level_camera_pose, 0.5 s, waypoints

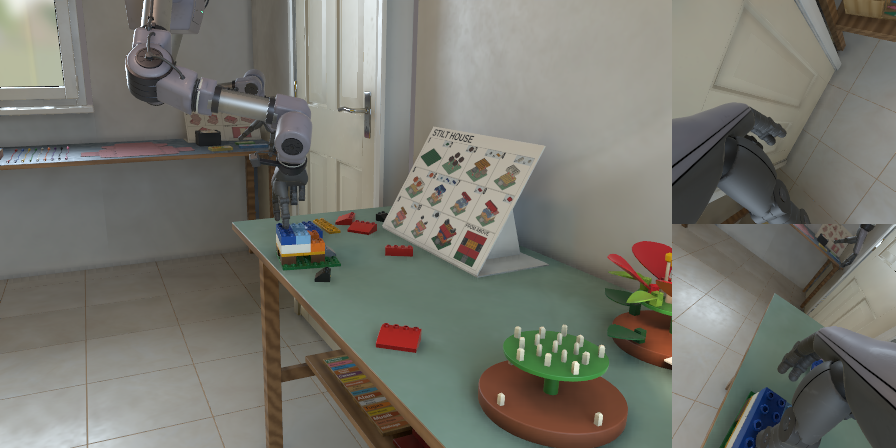R -121 341 1307, 1 100 -3, -21 4 98, 66, tips 15 4 125, 24 85 126, 5 84 125, -11 40 64, -27 38 58. L -281 278 2093, -49 85 20, -87 -48 -13, 96, tips 15 12 123, 26 -105 124, 5 -106 125, -16 -106 122, -39 -101 104. Base. Camera 428, 0 26 97, 100 0 0
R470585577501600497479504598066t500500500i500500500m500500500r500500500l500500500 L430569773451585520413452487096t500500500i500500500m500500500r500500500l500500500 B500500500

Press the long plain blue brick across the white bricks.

R468591579500600500479500598065t500499500i501506500m500507500r500500502l500500503 L429569774451585520413452487096l500499499
